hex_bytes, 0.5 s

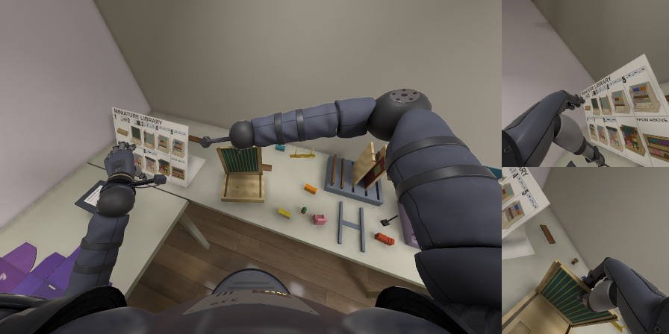R -46 462 449, 3 99 14, -17 -14 98, 3, tips 15 36 124, 20 55 127, 5 54 125, -13 49 122, -27 50 109. L -397 453 375, -27 77 58, 32 64 -70, 96, tips 15 12 123, 21 -106 124, 4 -106 125, -13 -107 122, -28 -104 102. Base. Head 0 52. Camera 667, 0 79 62, 100 0 0

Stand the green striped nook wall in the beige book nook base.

7F783E80D84C8037FCFFF800800800800800800800800800800800800800800800800800800800800800000800800800800800800800800800800800800800800800800800800800800
